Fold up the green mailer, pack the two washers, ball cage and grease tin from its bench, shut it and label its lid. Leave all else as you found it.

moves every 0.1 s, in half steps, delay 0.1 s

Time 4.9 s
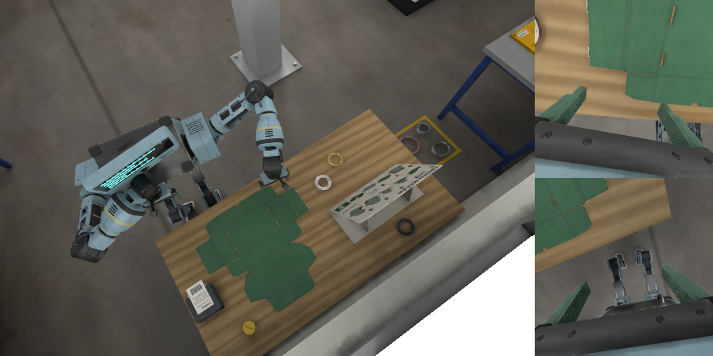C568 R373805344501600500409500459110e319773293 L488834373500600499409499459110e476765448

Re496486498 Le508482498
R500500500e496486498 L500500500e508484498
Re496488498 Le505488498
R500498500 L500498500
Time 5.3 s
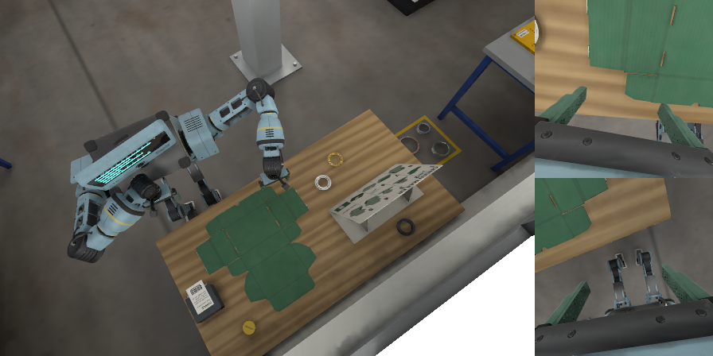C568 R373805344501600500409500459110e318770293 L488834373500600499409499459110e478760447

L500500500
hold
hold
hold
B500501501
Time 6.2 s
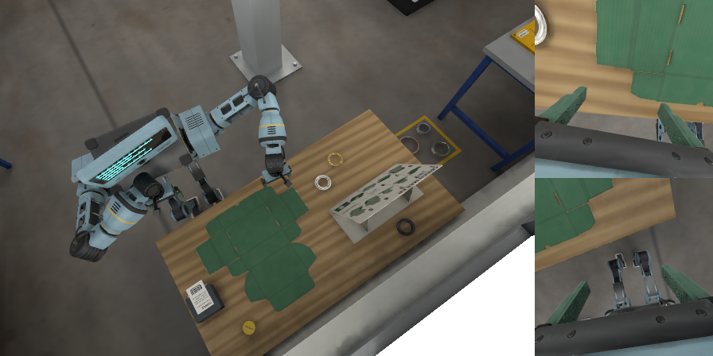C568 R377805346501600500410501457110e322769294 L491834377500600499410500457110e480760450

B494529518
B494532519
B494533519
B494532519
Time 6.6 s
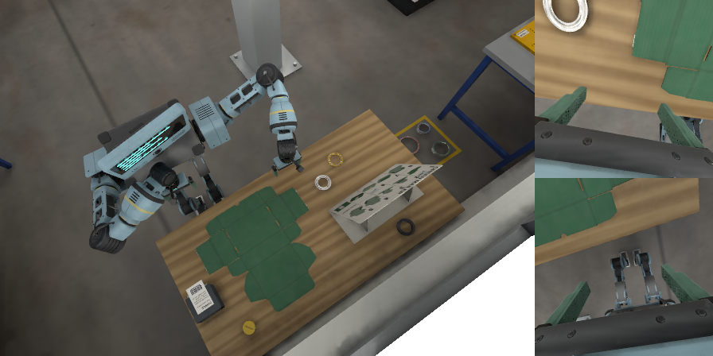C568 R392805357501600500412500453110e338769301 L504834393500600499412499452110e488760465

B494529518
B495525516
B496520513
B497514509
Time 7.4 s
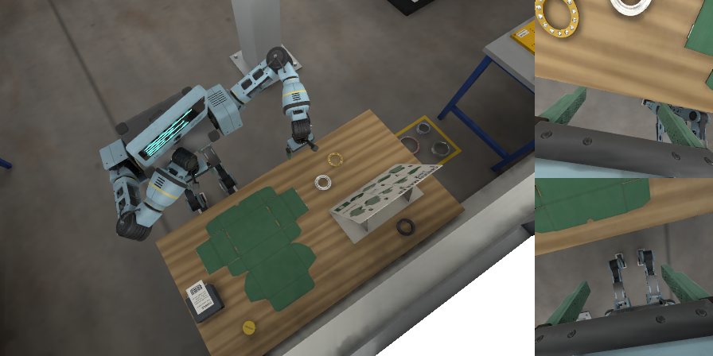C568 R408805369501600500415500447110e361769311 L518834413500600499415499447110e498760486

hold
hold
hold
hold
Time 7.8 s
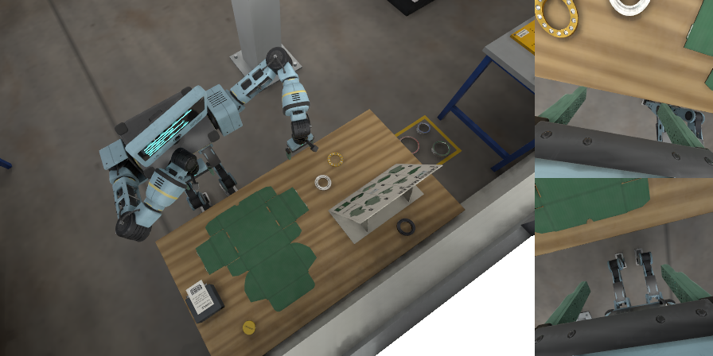C568 R408805369501600500415500447110e360769311 L517834413500600499415499447110e498760486

hold
R500494500e504504500 L500494500
R500482500e509504500 L500482500e503500506
R500472500e510494503 L500470500e506496510
R499464502498500499500e507484504 L500462500e505484507
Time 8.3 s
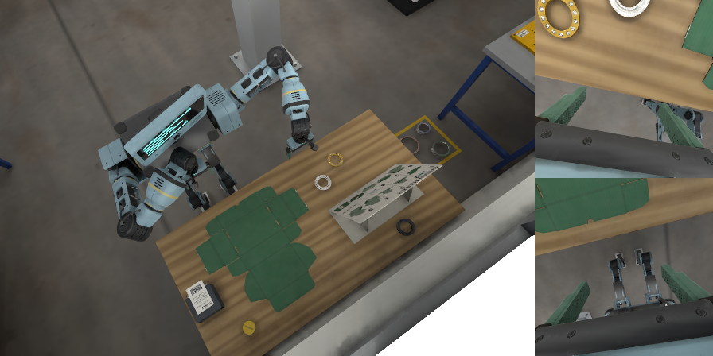C568 R408802369501600500415500447110e361770311 L517831413500600499415499447110e498760486

R499454502e506474506 L500454500498500499500e503476506
R500446500e505468507 L500446500e501472507
R500450500e502466508 L500448500e502470505
R500458500e499466506 L500458500e504470502
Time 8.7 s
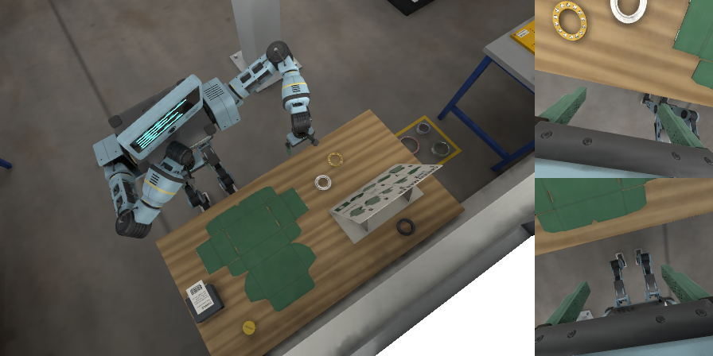C568 R408791369501600499415500447110e363764312 L518820413500600498415499447110e499755488

R500458500e497466505 L500460500e504468502
R500454500e496462507 L500454500e501464503
R499458502498500499500e496462507 L500456500e501466503
R499462502e494464506 L500462500e501466503
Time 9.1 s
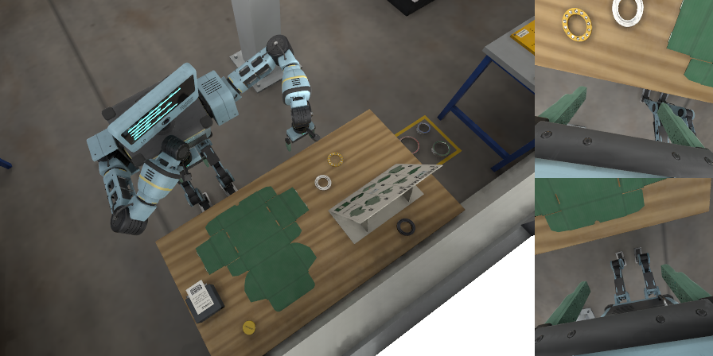C568 R408782369501600499415500447110e362756314 L518810413500600498415499447110e499748489

R500464500e494464508 L500462500498500499500e501464503
R500458500e491460509 L500456500e498458504
R499458502e490460510 L500458500e497454501
R500460500e488462510 L500462500e498454499
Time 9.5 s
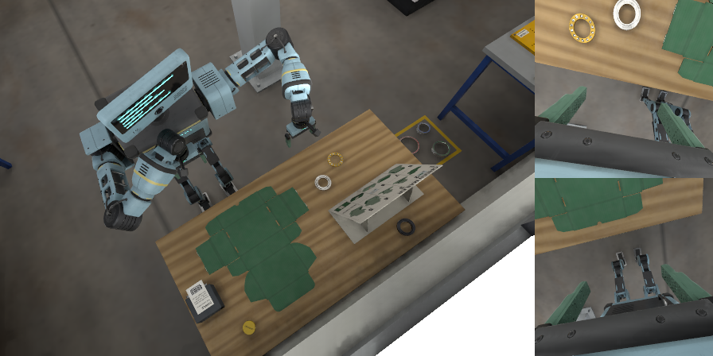C568 R408773370501600498415500447110e361748315 L518801413501600497415499447110e499739489

R500460500e487460511 L500458500e496450498
R500462500498500499500e484460512 L498460499e494448499
R500464500e484464514 L498464499e495448497
R500462500500500500500e482464517 L500462500e493442496
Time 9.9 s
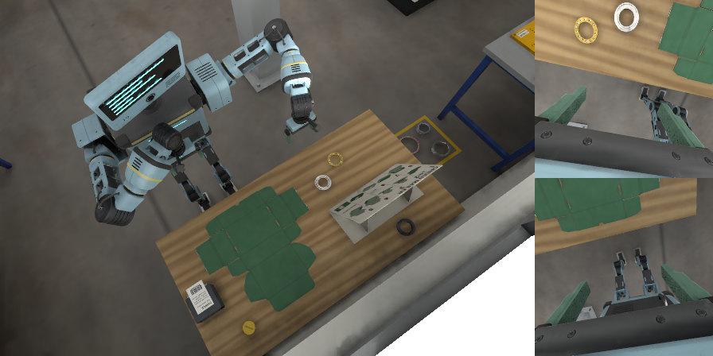C568 R408763370502600498415500447110e357737319 L517791413501600497415499447110e498726489

R500464500e478462520 L500464500e490436493
R501476498502500501500e475470521 L498478499502500501500e490440488
R502488496504500502500e479484518 L499490497e492456485
R502500496e489500508 L501500498502500501500
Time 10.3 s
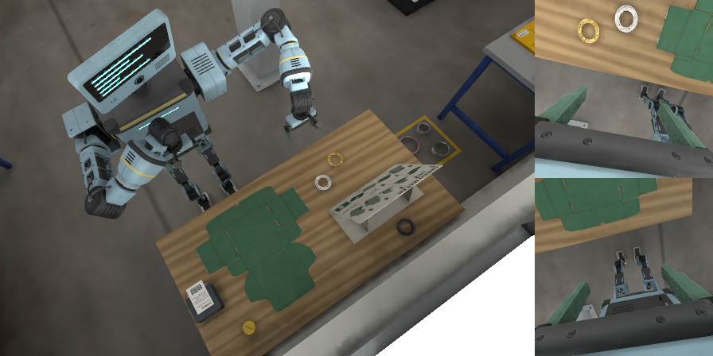C568 R408757370501600498415500447110e354731322 L517785413501600498416499446110e497715487

R501506498502500501500 L500508500
R501500498
hold
L500494500500500500500
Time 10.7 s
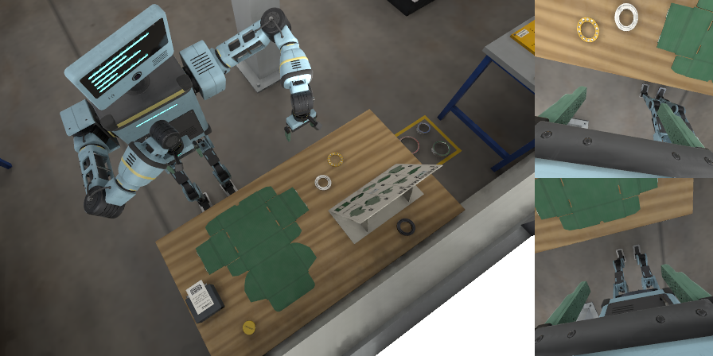C568 R408758369501600500415500447110e352732323 L518787413500600499416499446110e496713485

L500496500
L502500501498502499500
L504512500496506498500
L504528500494512499500
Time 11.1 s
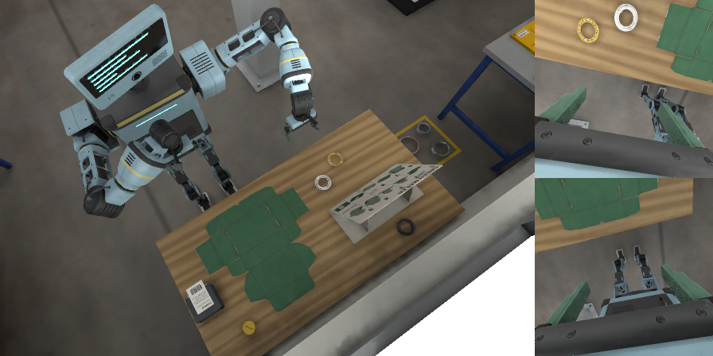C568 R408758369501600500415500447110e352731323 L518788413500600498414499448110e497714485

L507544499490520497500
L508558498487528495500
L504572497483536493500
L498584495480544491500e506556531
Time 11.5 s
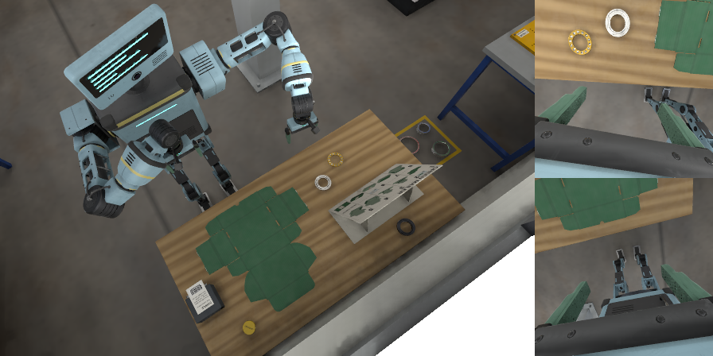C568 R408757369501600500415501447110e352731323 L519798413502600490407498463110e498719488

L489592494476550489500e504562531
L476596489474554486500
L463596485468560483500
L446590482463562480500
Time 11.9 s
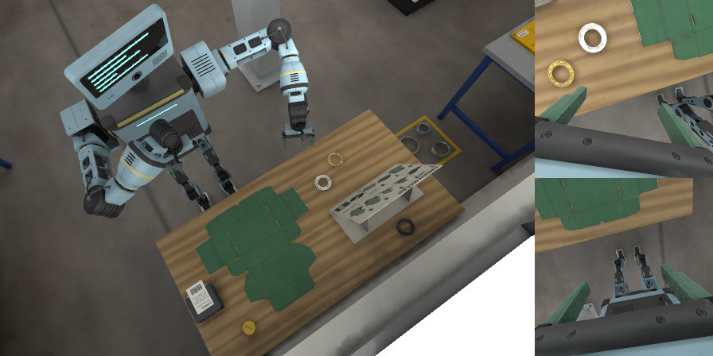C568 R408757369501600500415501447110e352731323 L515819411503596471400504502110e499733495

L428582477459564478500e478594549
L412568473455564474500e474582540
L401552474453562470500e464582546
L390534473451558469500e456586544
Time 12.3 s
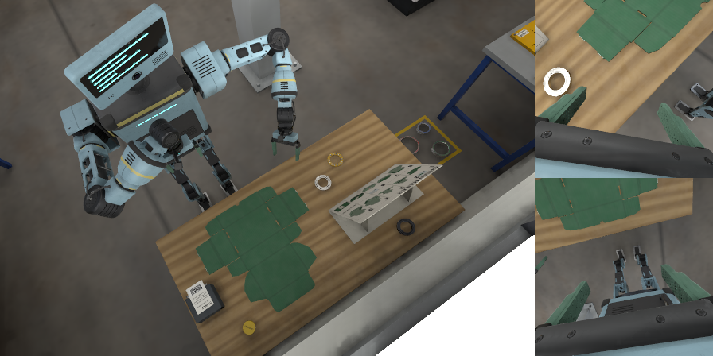C568 R408757369501600500415501447110e352731323 L495837405497578438418534547110e493757507

L386518475450554466500e450582543
L387498478447548463500
L388484485447540463500
L394470486452534463500
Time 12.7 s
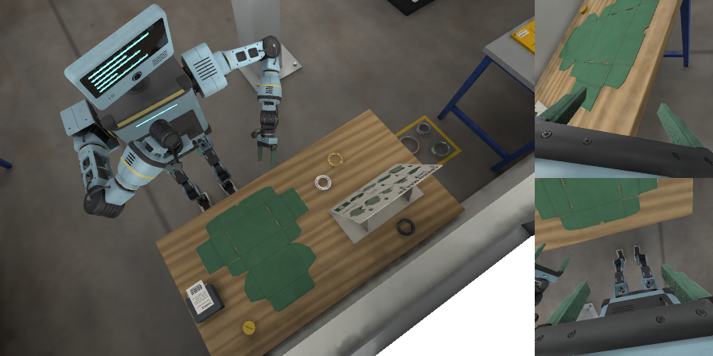C568 R408757369501600500415500447110e352731323 L470837401488551415452572550110e481773516

L405464490455526465500
L417460494458520468500
L429460496462514473500
L442464498468510476500
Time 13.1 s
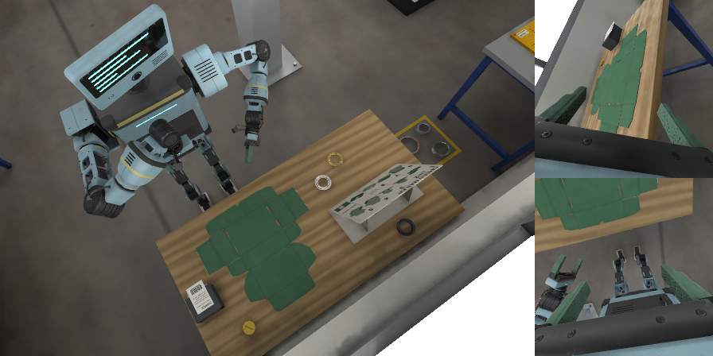C568 R408757369501600500415500447110e352731323 L451828399483525405480594528110e469783522

L457470500475508482500
L472478501483504489500e490504506
L485486499490502493500e497502501
Le496504500
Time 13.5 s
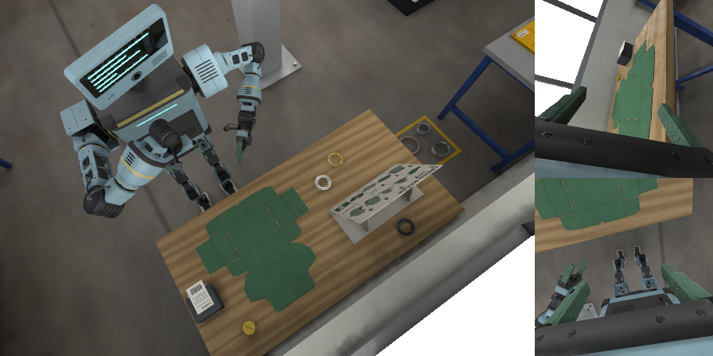C568 R408757369501600500415500447110e352731323 L444823399482513402491599515110e465785524

L500500500
hold
hold
hold
R501500503502502501500
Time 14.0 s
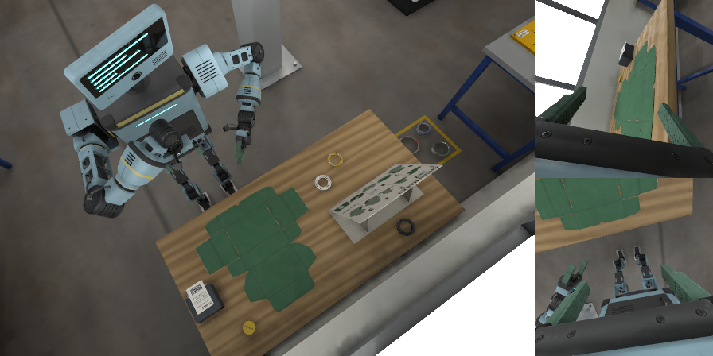C568 R408757369501600500415500447110e352731323 L444823399482513402491599515110e464786524

R501502507504504500500
R501504514510504498500
R505506521514506499500e496506498
R506506526521510500500e495504497
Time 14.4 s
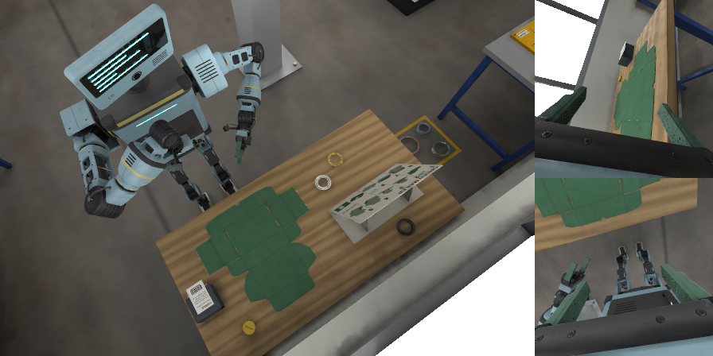C568 R408758371501600505414504449110e352732323 L444823399482513402491599515110e464786524

R507504533525514500500e496506495
R508504540530516500500e496512495
R509500546533518502500e496514495
R512496550539522503500e493514496
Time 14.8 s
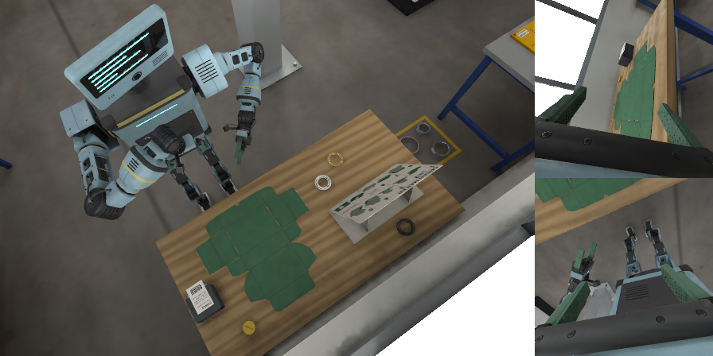C568 R410759379503597525409513460110e351734322 L444823399482513402491599515110e464786524

R515492553545526506500e492518494
R516482554548528508500e491518495
R521476554552532510500e489520494
R526466553554536513500e489520494
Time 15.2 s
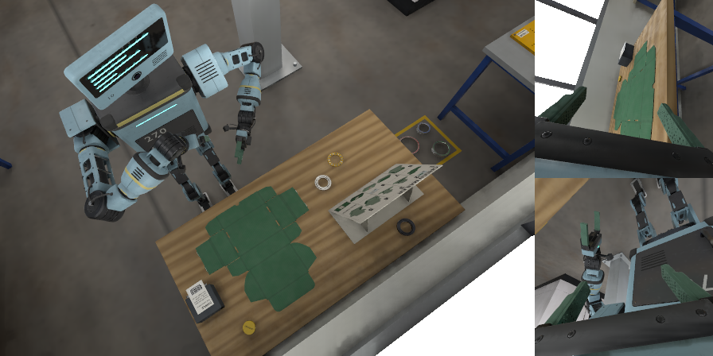C568 R414756391507583555403518485110e350737321 L444823399482513402491599515110e464786524

R530458546559538518500e490524493
R537450538561540521500e488526493
R543444525565544526500e486526492
R550438513568546530500e485526494
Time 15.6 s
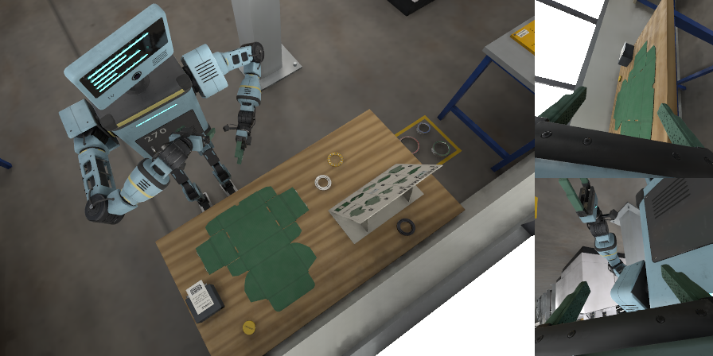C568 R423744401521548585403498525110e347743320 L444823399482513402491599515110e464786524

R556436496571546533500e485530494
R562436477571546536500e485528494
R570446458574546540500e485530494
R572454441575546542500e484530496
